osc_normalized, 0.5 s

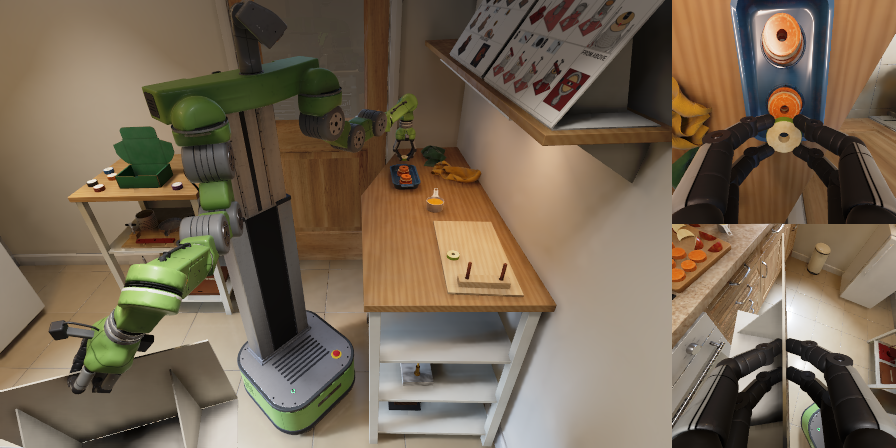R 362 -623 1124, -44 -53 -72, -87 45 20, 0, tips 19 -6 145, 18 8 146, -18 8 146, -18 -5 146. L -26 804 955, 0 0 -100, -76 -64 0, 19, tips 19 17 146, 18 -18 146, -18 -18 146, -18 18 146. Base. Camera 947 -553 1662, -62 56 -55, 70 72 -5

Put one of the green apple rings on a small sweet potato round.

[0.000, 0.000, 0.000, 0.000, 0.000, 0.000, 1.00, 0.000, 0.000, 0.000, 0.000, 0.000, 0.000, 0.000, 0.000, 0.000, 0.000, 0.000, 0.000, 0.039, -0.053, -0.065, 0.005, 0.002, -0.001, 0.93, 0.000, 0.000, 0.000, 0.000, 0.000, 0.000, 0.000, 0.000, 0.000, 0.000, 0.000, 0.000, 0.000, 0.000, 0.000]
